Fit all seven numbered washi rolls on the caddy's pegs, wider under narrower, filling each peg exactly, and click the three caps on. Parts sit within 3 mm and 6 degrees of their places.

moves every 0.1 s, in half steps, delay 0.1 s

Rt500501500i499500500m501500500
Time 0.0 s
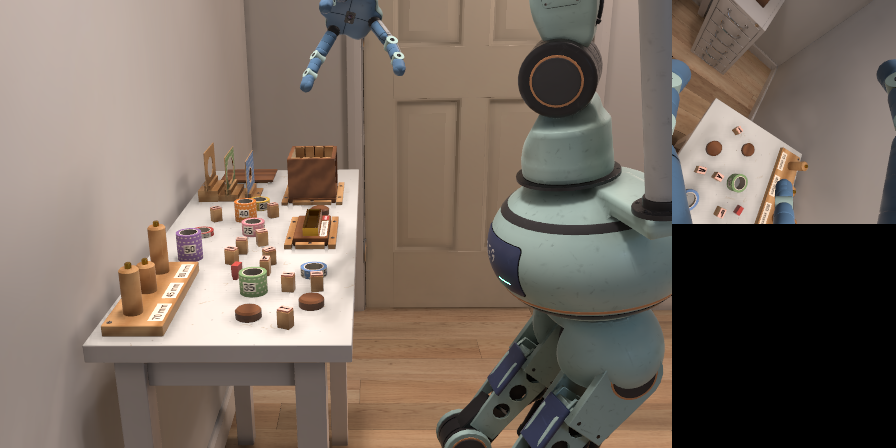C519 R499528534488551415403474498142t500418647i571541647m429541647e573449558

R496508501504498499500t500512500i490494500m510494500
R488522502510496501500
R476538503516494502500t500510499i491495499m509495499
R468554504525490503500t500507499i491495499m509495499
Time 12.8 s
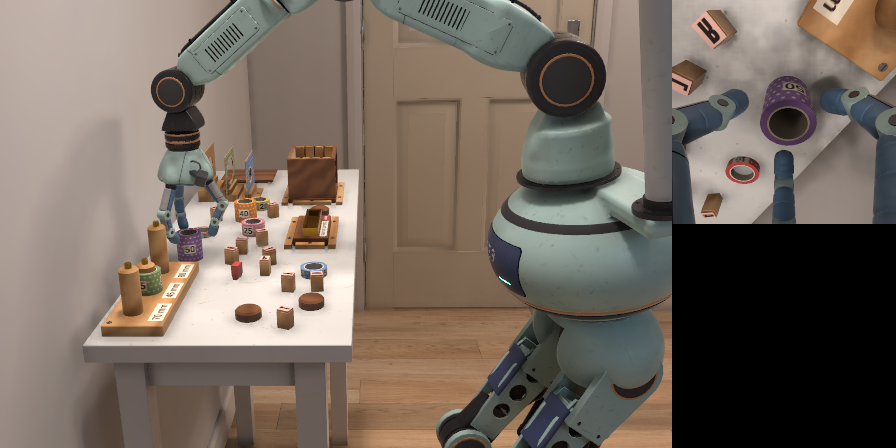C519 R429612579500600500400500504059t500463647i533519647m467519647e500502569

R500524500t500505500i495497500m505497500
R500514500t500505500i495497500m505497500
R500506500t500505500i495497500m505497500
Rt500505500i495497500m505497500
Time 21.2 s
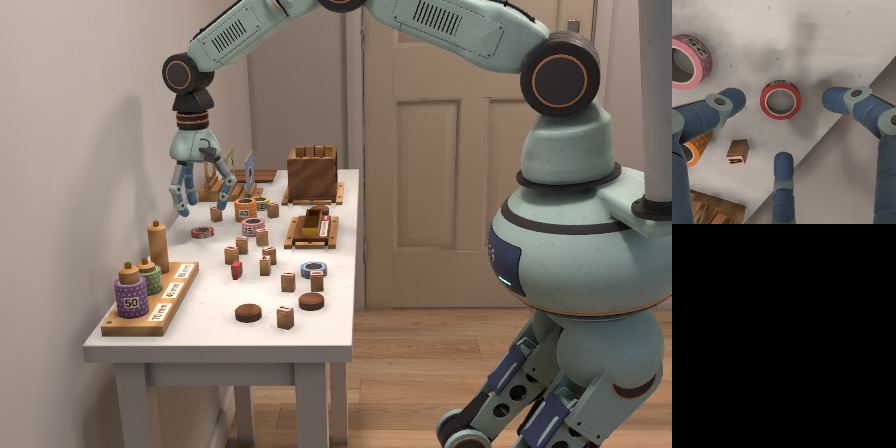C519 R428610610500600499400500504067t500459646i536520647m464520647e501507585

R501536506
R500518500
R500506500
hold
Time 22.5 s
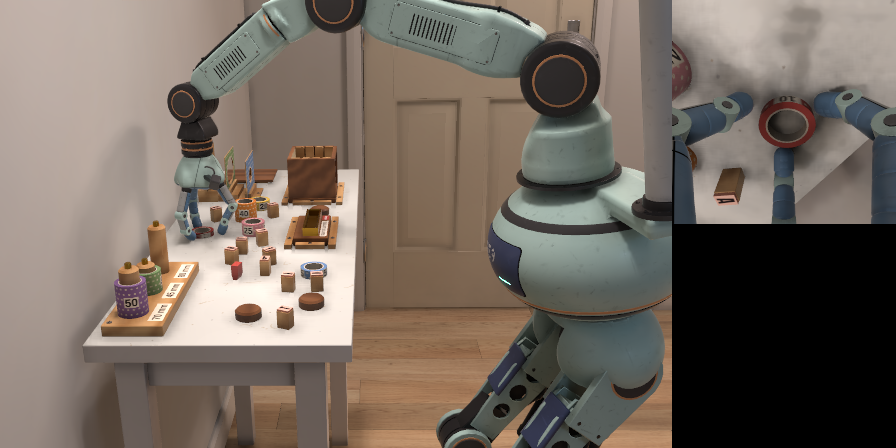C519 R429620611500600500400500503055t500464646i530517646m469518646e499513586

Rt500503501i498499501m503498501
Ri497499501
Rt500505500i496498500
R500504500t500506500i496498500m505497500
Rt500506500i496497500
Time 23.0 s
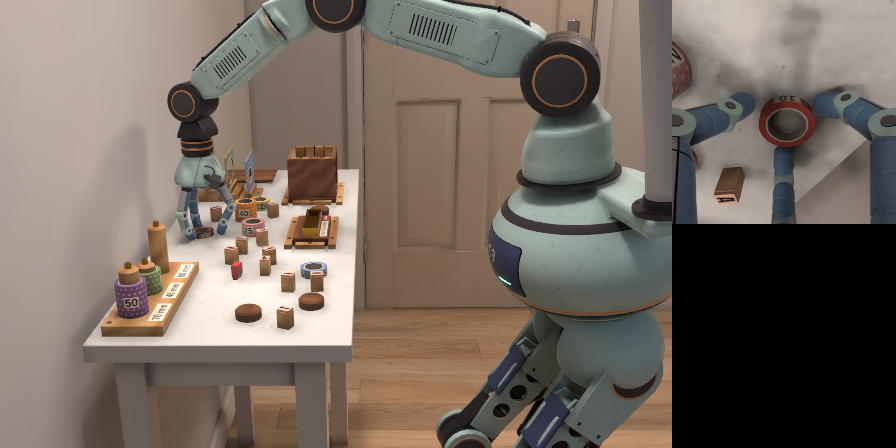C519 R429620611500600500400500503048t500468647i528516647m472516647e499513586

Rt500505500i496498500m505497500
Rt500506500i496498500m505497500
Rt500506500i500501500m501500500
Rt500503499i496498499m505498499
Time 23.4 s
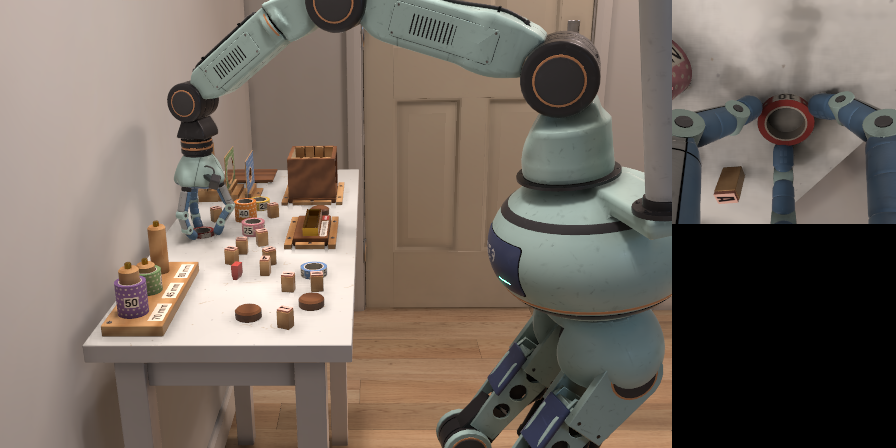C519 R429620611500600500400500503042t500473647i526515647m474514647e499513586

Rt500507497i489494496m511494496
Rt500512494i483489492m518490492
Rt500513495i482490492m519490492
Rt500512495m518491492
Ri483491493
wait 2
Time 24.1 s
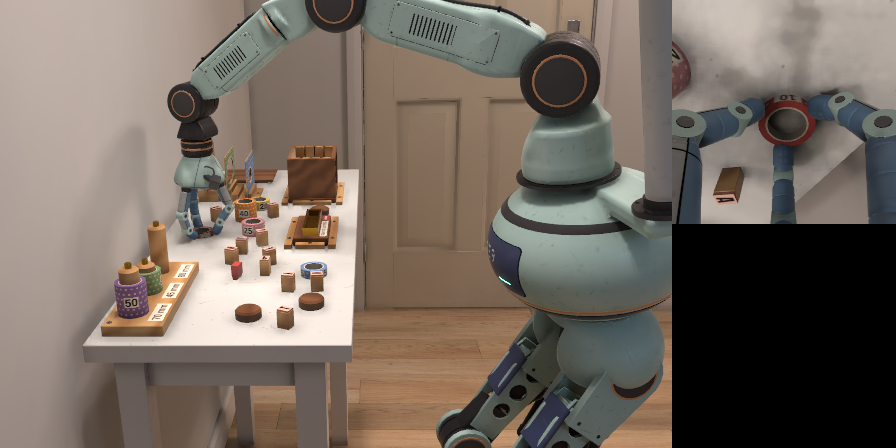C519 R429620611499600500400499503039t500475646i525514646m475513646e499513586

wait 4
R502500500
R502490500
R500476500
R500454498
R499436492
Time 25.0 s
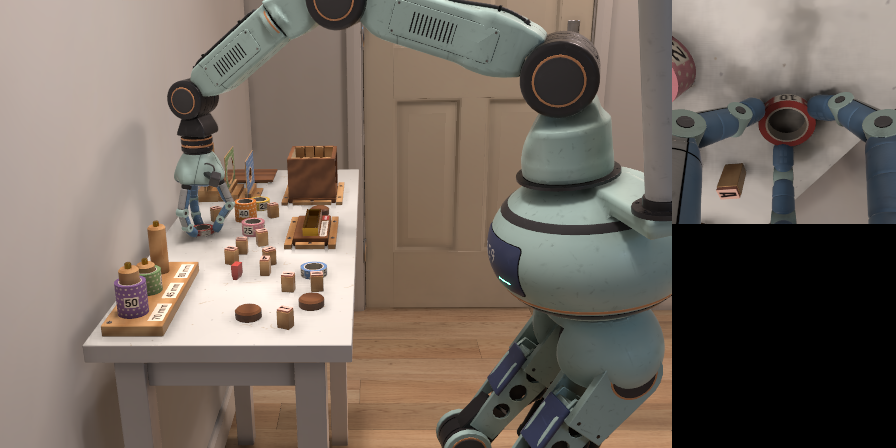C519 R429617611500600500400500503039t500475646i525514646m475513646e500509585

R498430470i482490493m518493493
R494436444
R491448422
R490462411
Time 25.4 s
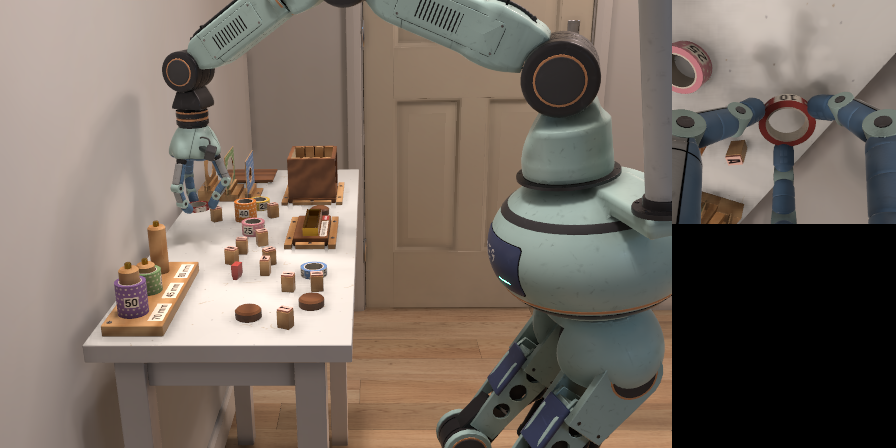C519 R428602602499600500400499503039t500475646i526514646m476514646e503499579

R489466405
R491466406
R491466406
R489468407
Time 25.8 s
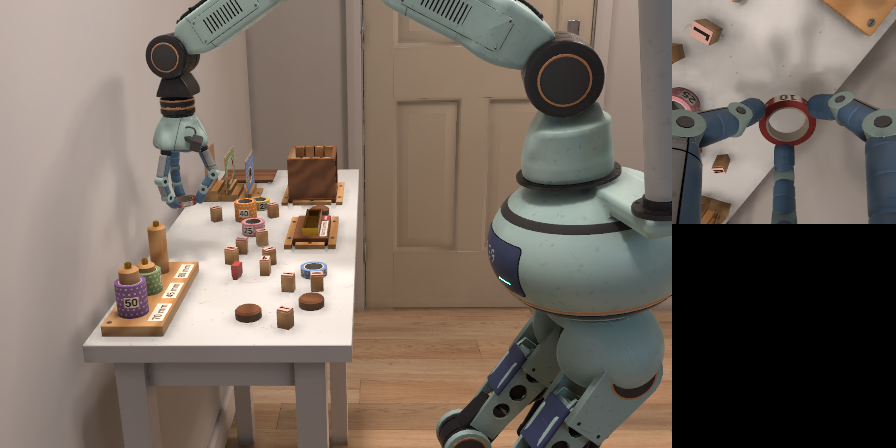C519 R426594582500600500400500503039t500475646i526514646m476514646e504494568

R489476405t500511496i481491492
R489482403
R491490402
R490496400
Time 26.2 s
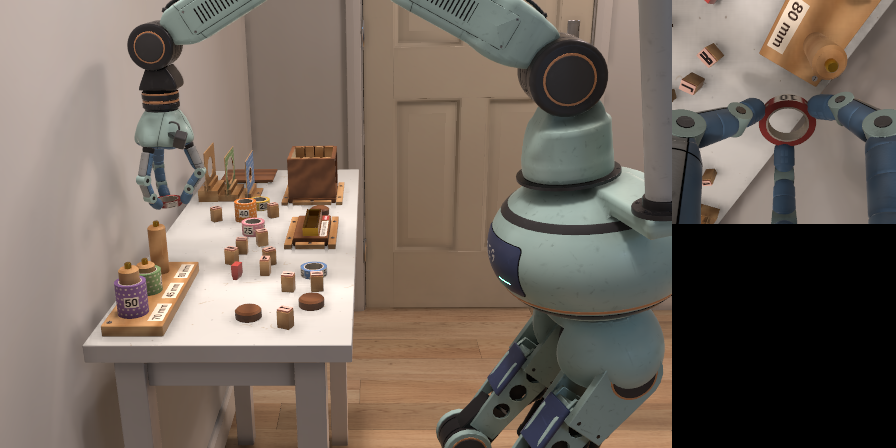C519 R424589561500600500400500503039t500475646i525514646m476514646e504493559

R488502399
R489510405
R491528420
R494542444
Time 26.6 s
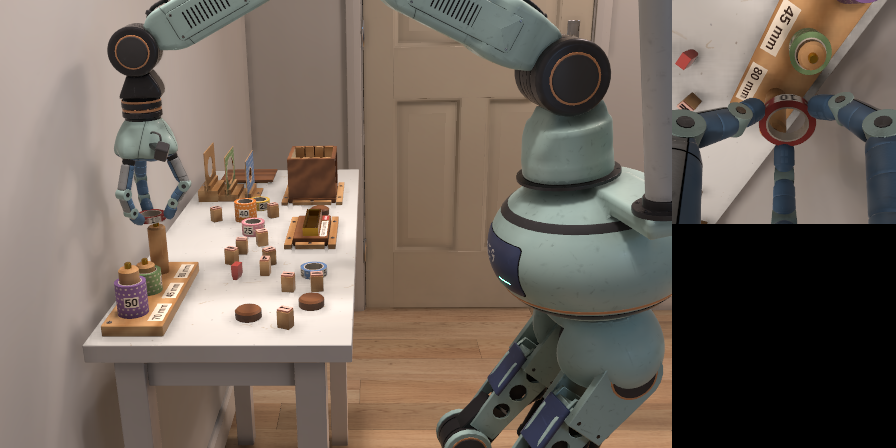C519 R422590542500600500400500503039t500475646i525514646m476514646e503497551

R498542468
R498532484
R499518492
hold
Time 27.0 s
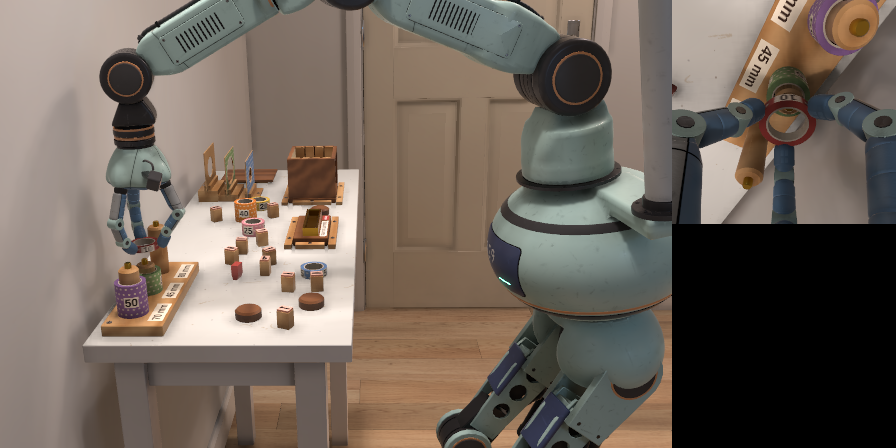C519 R421599533500600500400500503039t500475646i525514646m476514646e500503546

hold
hold
R498514502i481492492
R497526505
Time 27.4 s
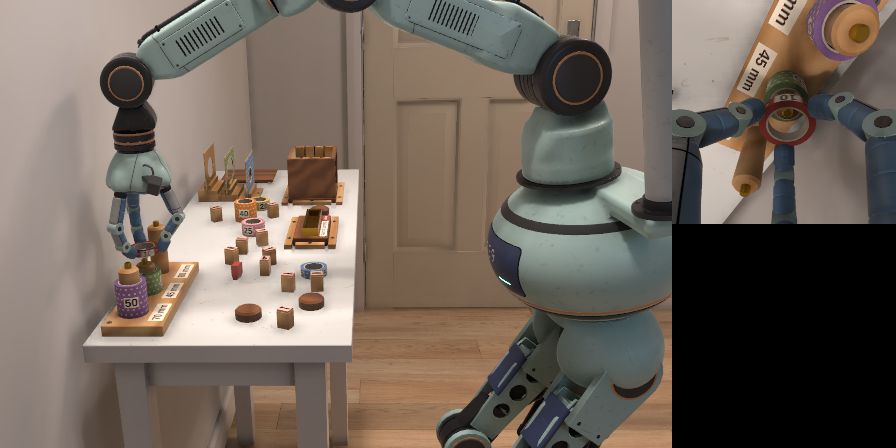C519 R421600533500600500400500503039t500475646i525515646m476514646e500504546

R496528503
R498522500
R500520500
R500516500
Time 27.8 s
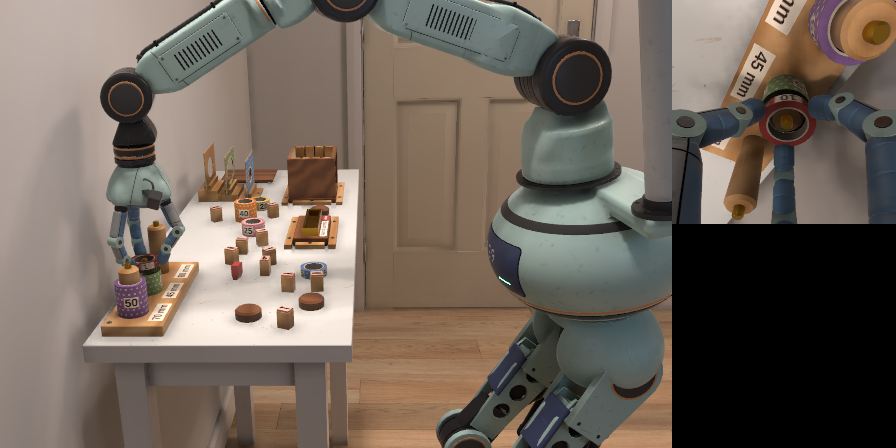C519 R420605533500600500400500503039t500475646i525515646m476514646e499506546

R500510500
hold
hold
Rt500508497i486494495m514495495
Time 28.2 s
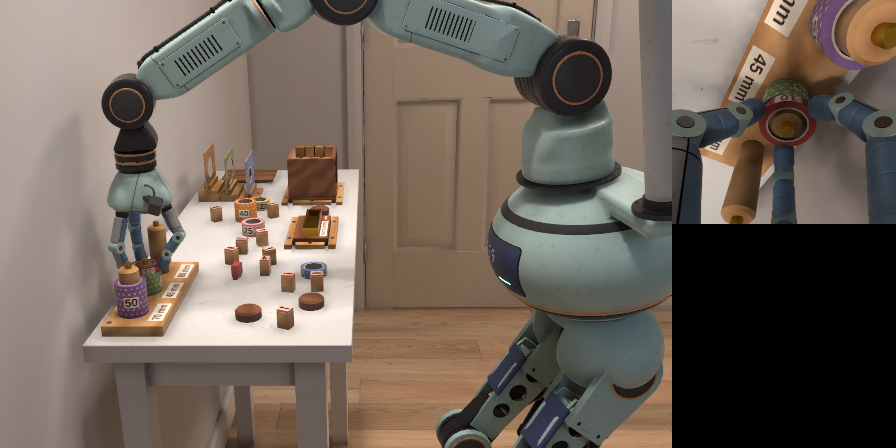C519 R421607533500600500400500503040t500475646i526515646m475515646e498507546

Rt500503499i495498498m505498498
Rt500499500i501500500m499500500
Rt500497500i503501500m497501500
Rt500495500i504502500m496502500
Rt500484500i511507500m489507500
Rt500487500i508505500m491506500
Ri505503500m494504500
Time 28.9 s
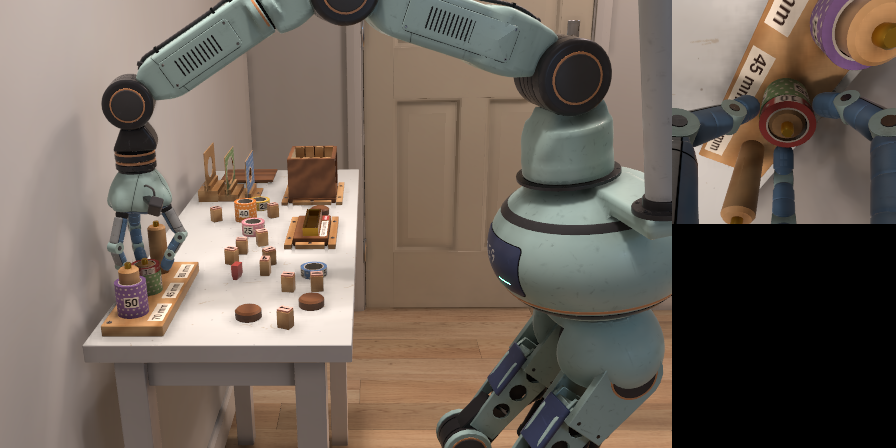C519 R421607533500600500400500503059t500463646i533519647m468518647e498507546

Rt500498500
hold
R500496500
R500478502
R500458502
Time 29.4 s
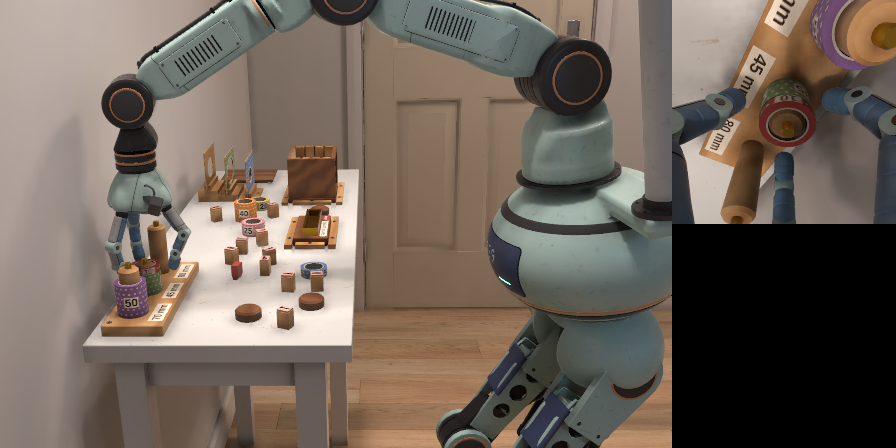C519 R421606533500600500400500503067t500459646i535521647m464521647e499506547

R503436508500504500500
R507426519500510500500
R513438551500514500500
R522468584500516498500
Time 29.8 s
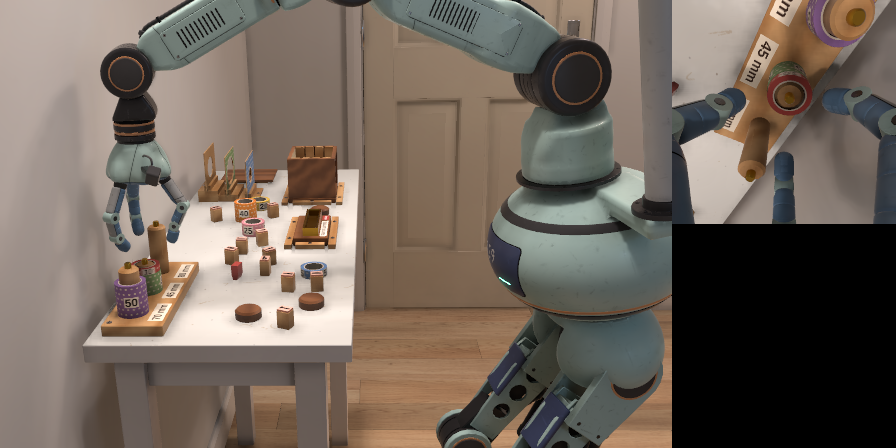C519 R421594535499600500400499506067t500459646i535521647m464521647e502499548

R528486601500518498500
R528496601500518500500
R528500603502518500500
R528500601502518500500
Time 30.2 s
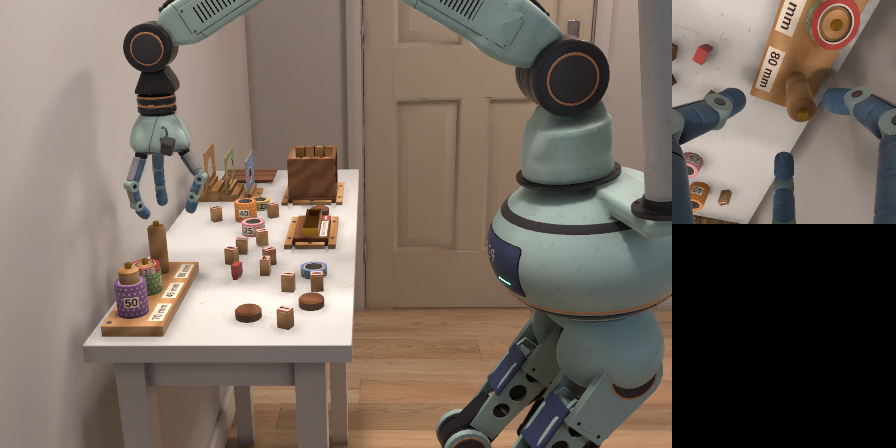C519 R427589558499600500402499521067t500459646i535521647m464521647e507489560

R528502603500518500500
R528502601500518500500
R528502603502518498500
R528502601502516498500
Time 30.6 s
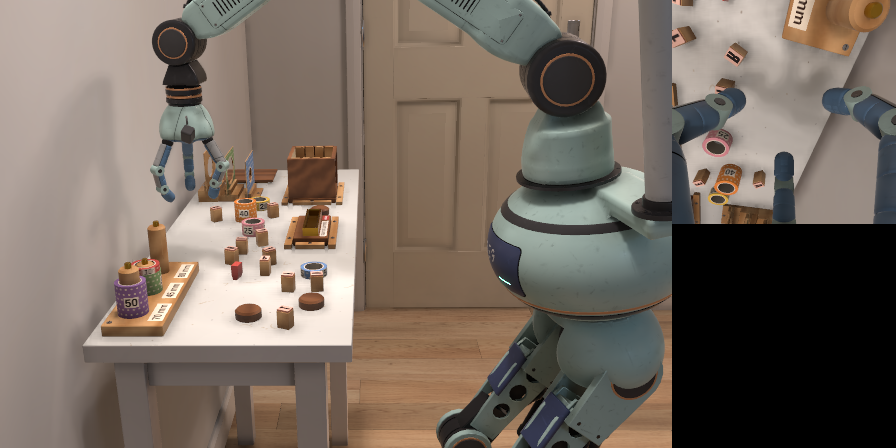C519 R433590580499600500406500534067t500459646i535521647m464521647e510486570

R528502603500518500500
R528504603500518500500
R528504603502518500500
R528502601502518500500
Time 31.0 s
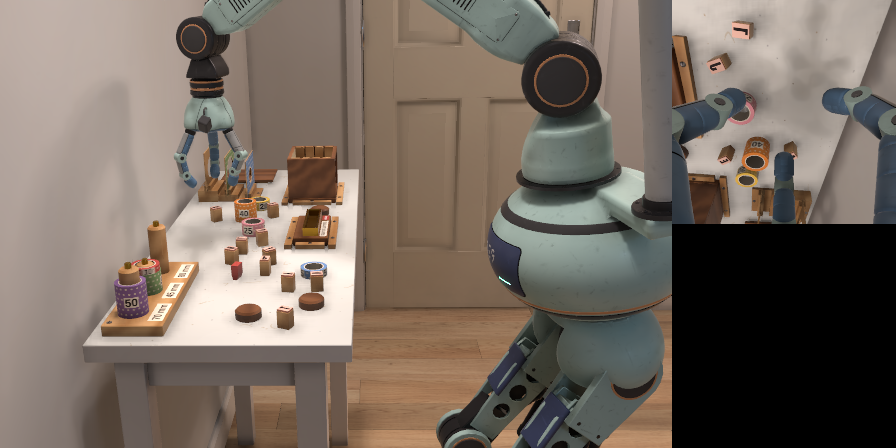C519 R439591603500600499411500547067t500459646i535521647m464521647e512486580

R528502601500518500500
R528504601500516500500
R528504603502516500500
R528502601502518500500
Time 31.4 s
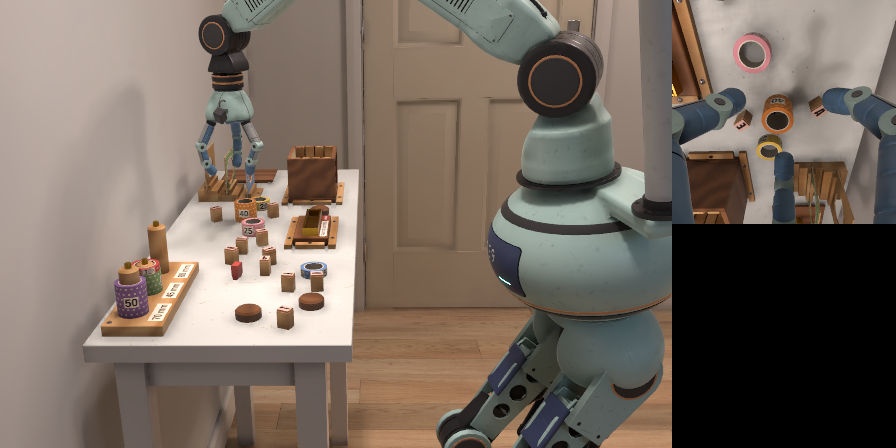C519 R445591626500600499418500558067t500459646i535521647m464521647e514488591

R528504601500518500500
R528510599500518500500
R524534584502512500500
R516560560502508500500
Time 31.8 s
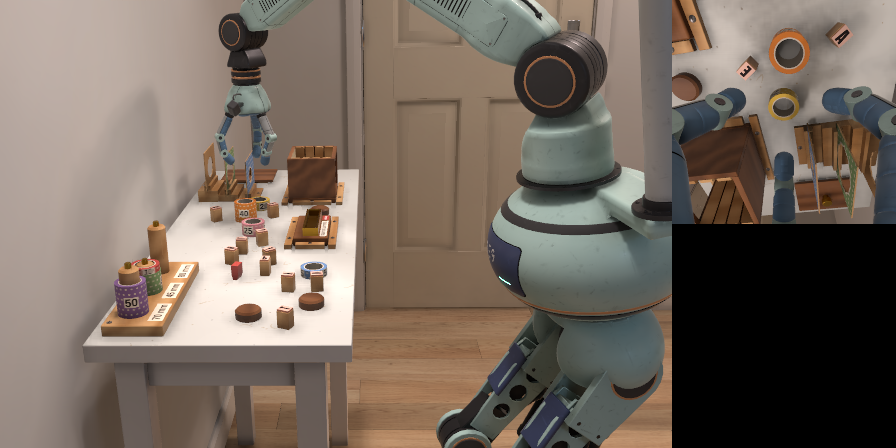C519 R452593647500600499427500568067t500459646i535521647m464521647e515495602

R506574529
R501576508
R500560500
R500540500
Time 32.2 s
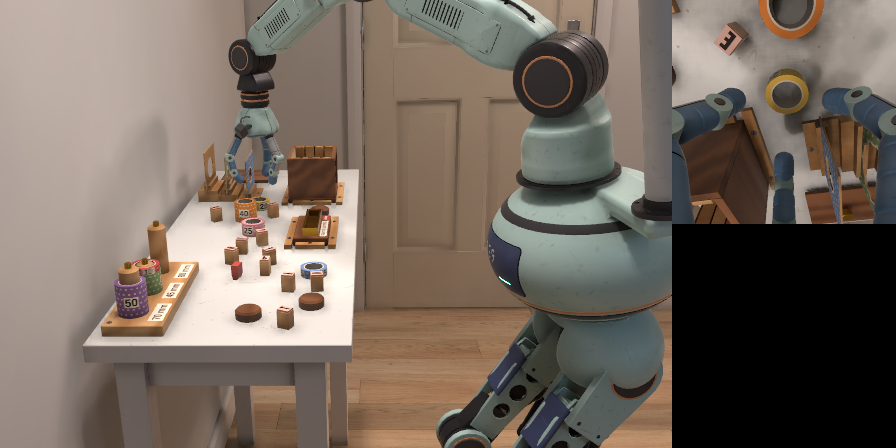C519 R453609653500600500428500570067t500459646i535521647m464521647e512504607

R500520498
R500506498
hold
hold
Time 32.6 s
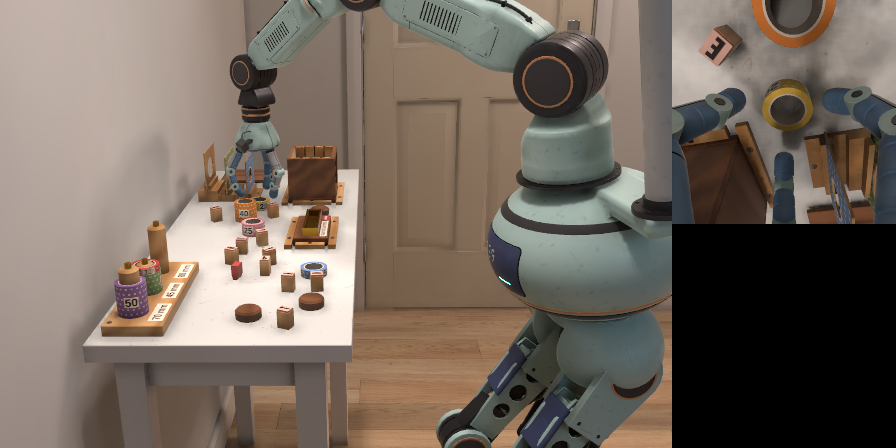C519 R453612653500600500428500570067t500459646i535521647m464521647e512505607

R500514498t500504500i496497500m504497500
R500526498
R500530498t500504500i496497500m504497500
R498526498t500504500i496498500m505498500
